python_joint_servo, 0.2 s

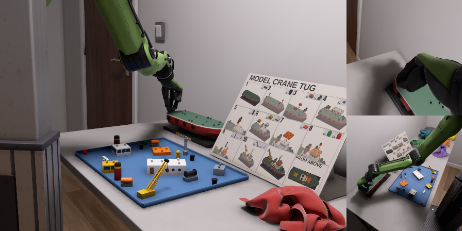R joints 22 18 64 -54 29, 596 -365 91, 0 0 -100, 86 -51 0, 3, tips 15 38 124, 24 57 125, 6 56 126, -10 43 56. Torso joints 871. Base. Camera -916 -421 397, 98 3 -22, 3 -100 2
arm.servo_j([0.391, 0.320, 1.115, -0.938, 0.500])
arm.gripper.move(0.003)
arm.move_thumb(0.015, 0.038, 0.124)
arm.move_index(0.024, 0.057, 0.125)
arm.move_middle(0.006, 0.056, 0.126)
arm.move_ring(-0.010, 0.043, 0.056)
torso.move(0.871)
base.move(0.000, 0.000, 0.000)

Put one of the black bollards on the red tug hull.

arm.servo_j([0.393, 0.319, 1.102, -0.927, 0.500])
arm.gripper.move(0.000)
arm.move_thumb(0.016, 0.053, 0.119)
arm.move_index(0.022, 0.048, 0.122)
arm.move_middle(0.006, 0.049, 0.123)
base.move(0.000, 0.000, -0.001)
